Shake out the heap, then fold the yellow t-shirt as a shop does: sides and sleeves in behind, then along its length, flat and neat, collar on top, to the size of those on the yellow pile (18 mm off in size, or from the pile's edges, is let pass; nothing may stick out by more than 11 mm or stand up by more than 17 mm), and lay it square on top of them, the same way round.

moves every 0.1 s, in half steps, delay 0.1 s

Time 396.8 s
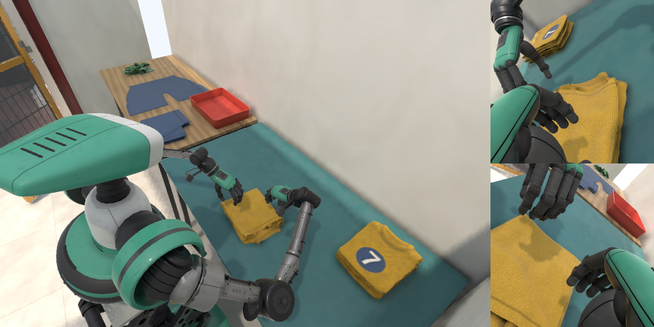C542 R526709417487598515444480580053t515511624i521579625m504578625r488578622l472583609e514684318 L481708423512599492411515543047t515484624i521423626m504421625r488420621l473419609e373672463

R490502521495498498500t500501500i500499500m500498500 L491502513503470505500t500501500i500501500l500501500
R490502521496498497500t500503500i500498500 L491502513503470505500t499500500i500499500l500501500e496494502
R492502520496498497500i500502500 L494502514504470507500t500501500
R490500521497498499500 L495502512503470505500i500499500
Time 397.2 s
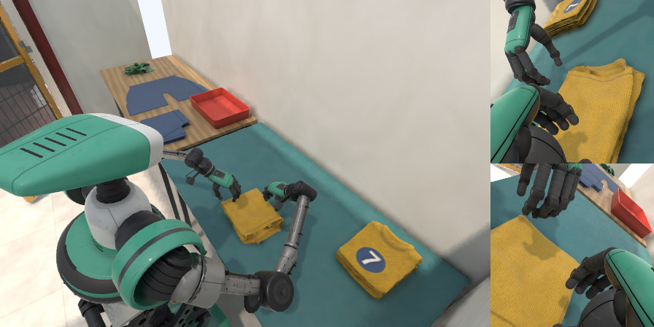C542 R524708421488599512442484580045t515515625i521575626m504576625r488577622l472579609e515683323 L479708427510599497403510521045t515483624i521425625m504423625r488423621l473420609e371671463

R490502521496498500500 L496502509500468504500
R490502521495498498500 L494504510500468504500
R490502521 L496504509497468504500
R490502521497498499500 L496502509496470502500
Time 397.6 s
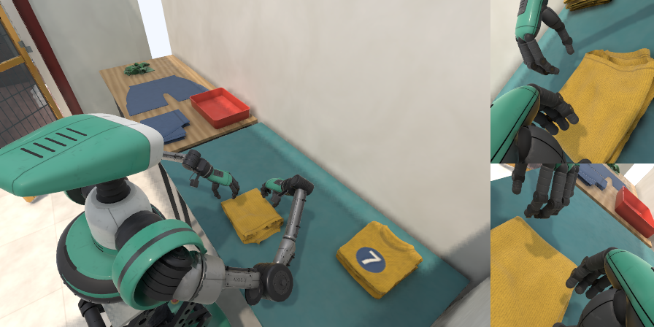C542 R522708426489599508441487579044t515517625i521576626m504576625r488577622l472579609e515682329 L478708429507600500400507498044t515483624i521424625m504423625r488423621l473421609e371673463

R490502521496498500500 L496502509499470503500
R490502521495498498500 L496504509499468503500
R490502521 L496504506496468502500
R488502521497498499500 L496504506496468502500
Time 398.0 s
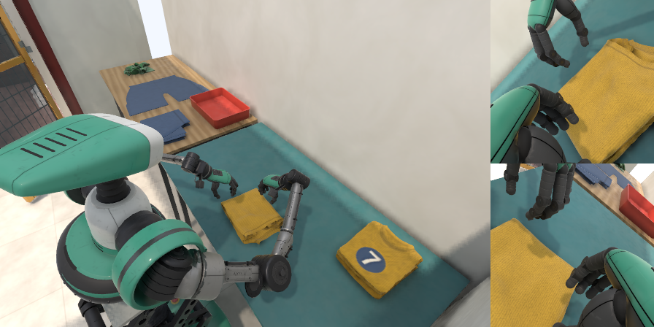C542 R520708430489599505439490579044t515517625i521576626m504576625r488577622l472579609e514680334 L477708431505600499404505474045t515483624i521424625m504423625r488423621l473421609e373675462

R488502521497498499500 L497504508499470503500
R490504521495498498500 L499504507499470503500e520506499
R489504519 L498504505496468502500
R489502519497498499500 L496504506496468502500
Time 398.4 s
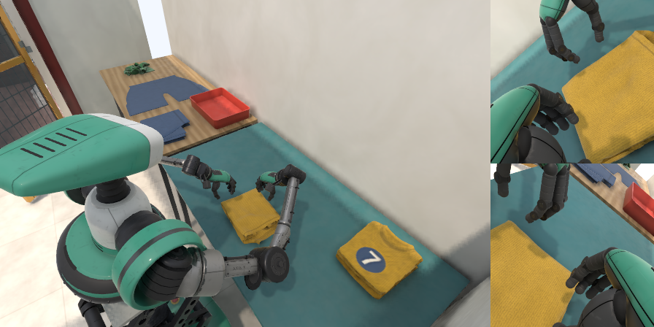C542 R518709434490599501438493578044t515517625i521576626m504576625r488577622l472579609e513679340 L476708433504600498412503452045t515483624i521424625m504423625r488423621l473421609e376677461

R487504520496498500500 L496506504497468504500
R487504520496498500500 L498504505499468503500
R489504519496498497500 L498504505498470501500
R489504519496498497500 L497506504497470499500
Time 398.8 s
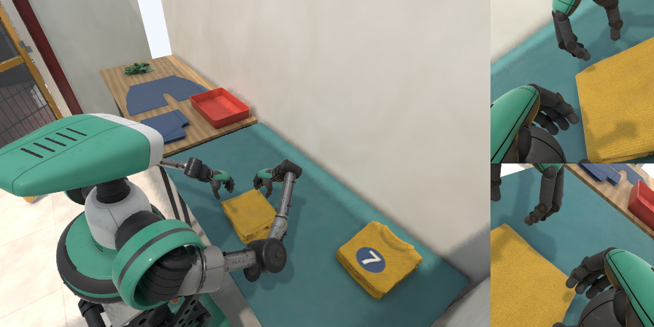C542 R515709439490599498437495578044t515517625i521576626m504576625r488577622l472579609e512677345 L475709434504600497427501432045t515483624i521424625m504423625r488423621l473421609e381680459

R489504519496498500500 L497506504497468499500
R487504518496496500500 L497506504496468497500
R488506517 L500506504496470497500
R488506517496498497500 L498508505496470497500
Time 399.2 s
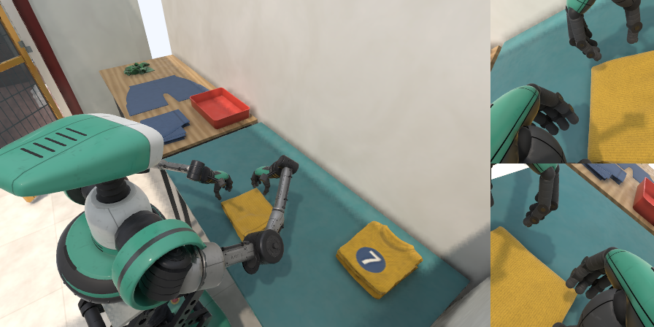C542 R513710443491599495435498576044t515517625i521576626m504576625r488577622l472579609e510675350 L475709435506600495445499417045t515483624i521424625m504423625r488423621l473421609e384684456

R488508517495498498500 L497508504496468497500
R487508518496498500500 L499508503496468497500e520510490
R488510517496498500500 L499508503496468497500e520508490
R490510516496498497500 L500508504496470497500e519512488
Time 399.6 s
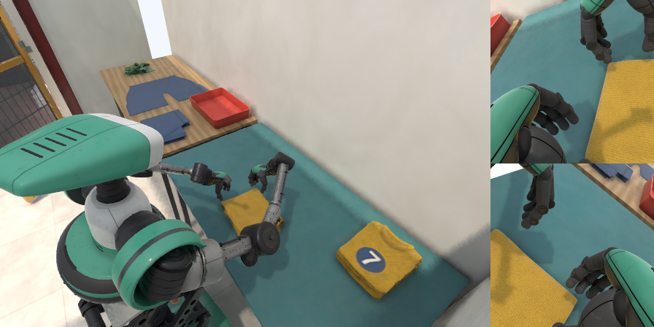C542 R510711447492599491434501575044t515517625i521576626m504576625r488577622l472579609e507672357 L475711436510599494469497405045t515483624i521424625m504423625r488423621l473421609e389687453

R487510515496498497500 L499510503496470497500e517510489
R488510513496498500500 L500512500496468497500e521488507
R489508514496498500500 L500510500496468496500e525452532
R490512512 L499512503496468497500e527438540
